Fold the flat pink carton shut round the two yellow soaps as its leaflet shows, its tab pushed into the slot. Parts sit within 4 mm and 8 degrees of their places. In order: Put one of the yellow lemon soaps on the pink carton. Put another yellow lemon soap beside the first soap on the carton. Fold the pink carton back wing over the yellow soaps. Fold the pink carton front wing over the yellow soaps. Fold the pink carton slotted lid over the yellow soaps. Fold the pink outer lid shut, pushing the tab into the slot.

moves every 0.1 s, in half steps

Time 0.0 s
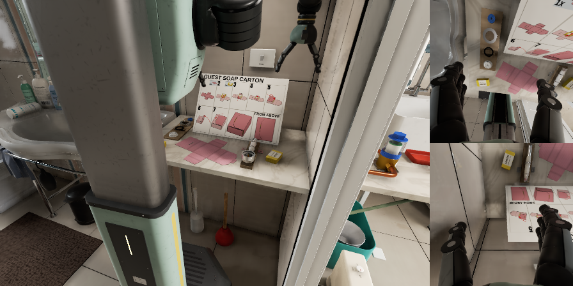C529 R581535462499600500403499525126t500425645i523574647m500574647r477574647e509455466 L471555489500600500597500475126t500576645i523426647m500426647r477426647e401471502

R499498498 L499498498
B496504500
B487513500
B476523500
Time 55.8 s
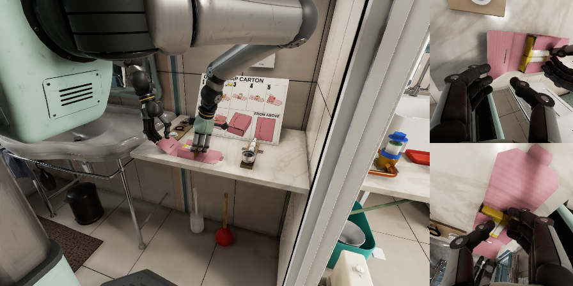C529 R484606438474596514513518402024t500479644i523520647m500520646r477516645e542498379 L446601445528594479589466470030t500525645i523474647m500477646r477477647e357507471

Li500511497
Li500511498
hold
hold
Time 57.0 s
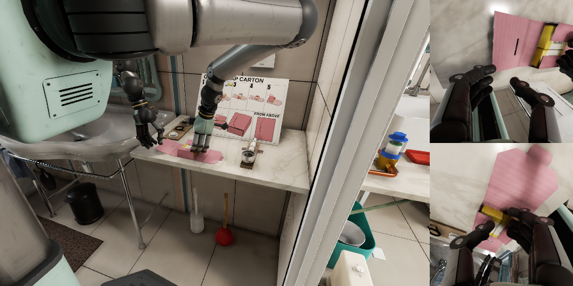C529 R483606438474596514513518402024t500479644i523520647m500520646r477516645e542498378 L439607441529593479589466470030t500525645i523481646m500477646r477477647e351511470

L493526482
L498514486i500498501
L511498488
L522474489500500497500
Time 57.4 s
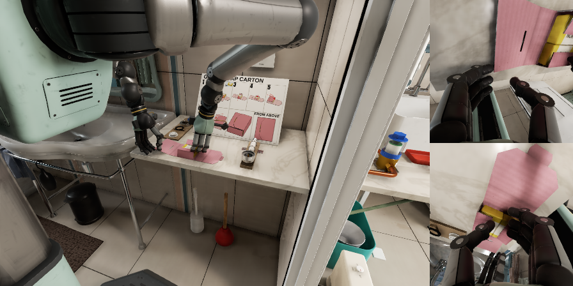C529 R483606438474596514512518402024t500479644i523520647m500520646r477516645e542498378 L439610437529593479589466470030t500525645i523477647m500477646r477477647e352513469

L528446487500500494500
L532434485499500493500
L540438482499500493500
L546450479499500493500
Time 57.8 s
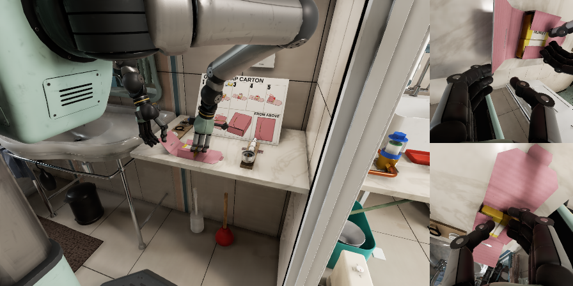C529 R483606438474595514512518402024t500479645i523520647m500520646r477516645e542498378 L446598435533592479587462470030t500525645i523476647m500477646r477477647e355509470

L551462477498500491500
L556474476498498491500e541494502
L556486476499498490500i500501499
R499506496i500501500 L554496477499500490500
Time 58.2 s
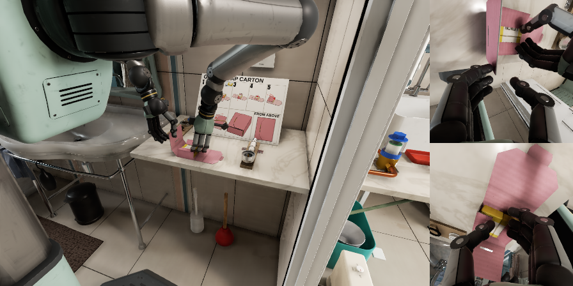C529 R484606438474595514512518402024t500479645i523520647m500520646r477516645e542498378 L458592430539589478585456471030t500525645i523477647m500477646r477477647e363508471

Rt500498500m500501500 L544506481499500490500
R499506496497502500500t500497500i500502500m500502500r500506501 L534510487499500490500
R498506494497504500500i500502500 L521514490498500491500
R498504494499504498500t500497501r500508502 L513514494499498493500
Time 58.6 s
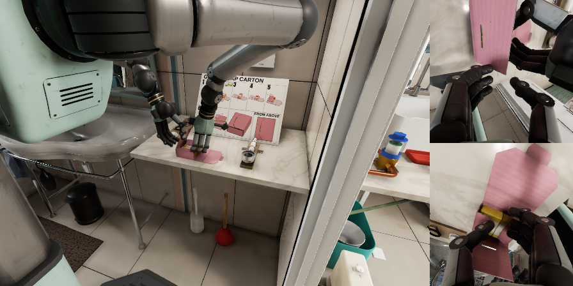C529 R483606438474595514511517402026t500478644i523522647m500522646r477516645e542498378 L466594427545586477582450472030t500525645i523477646m500477646r477477647e367512470

Rt500496501m500501500r500509502 L506514495499498493500
Rr500510503 L502512496499500493500i500500501
Rt500496501r500511503
Rr500512503
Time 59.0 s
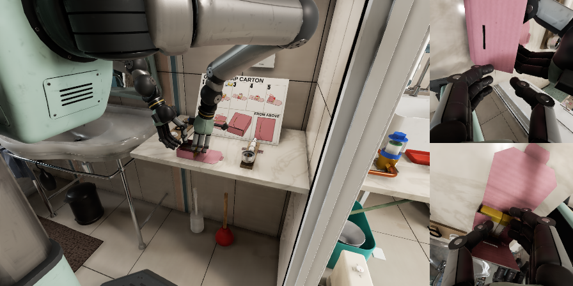C529 R483606438474596514510517402029t500477644i523523647m500523647r477518645e542498378 L467596426548585477580447472030t500525645i523478646m500477646r477477647e366515469

Rr500512504
Rt500497501r500513504
Rt500497501r500514504 Li500499500
R499502496r500514504 L500500497500498500500
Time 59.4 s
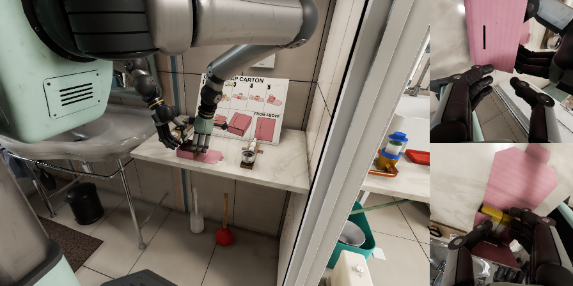C529 R483606438474596514510517402030t500475645i523523647m500523647r477519645e542498378 L467596426548585477580447473030t500525645i523478646m500477646r477477647e366515469

R500498494r500515504 L499502496i500498500
R502488493 L499502496i500498501
R506480492r500513503 L499504496
R511478491502492499500 L500506497i500498501
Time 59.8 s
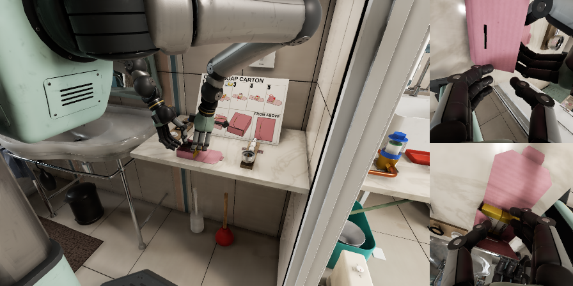C529 R484603438474596514511517402032t500473646i523523647m500523647r477531649e543496377 L467597426548585478580447473030t500525645i523477647m500477646r477477647e366516469

R517480486503480497500t500501500r500504500 L497508497
R520486477507466496500t500502499r500500499 L497510497
R522490476509456495500r500492498 L496512498
R526492491513454494500r500490498 L499512498
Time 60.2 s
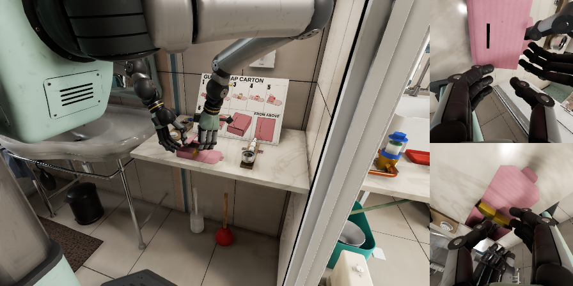C529 R489600433474596512537522410030t500475645i523523647m500523647r477529648e545493373 L467599426548585478580447473030t500525645i523478646m500477646r477477647e366517469

R530492514519456492500t500501500 L497512500i500497501
R529494531523456493500e500488497 L499512498
R526498536522456495500 L500512500i500496501
R520498541521450500500 L500510500i500495501
